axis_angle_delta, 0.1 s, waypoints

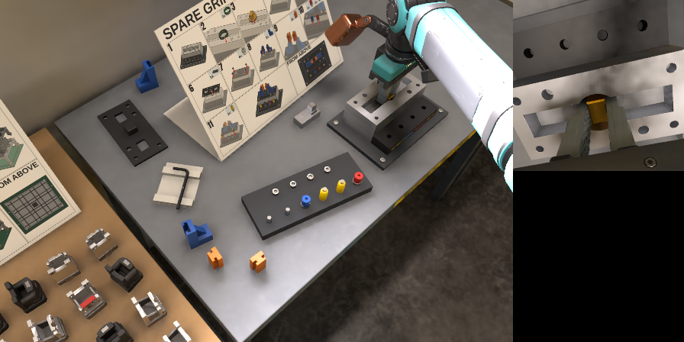R 598 -522 67, 0 0 -100, 21 98 0, 17. Camera 428 200 823, 32 -44 -84, -81 -59 0

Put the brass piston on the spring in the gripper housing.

position: 0.0 0.1 0.0; rotation: 0.59 0.36 -0.72 0.3; gripper: 2.8
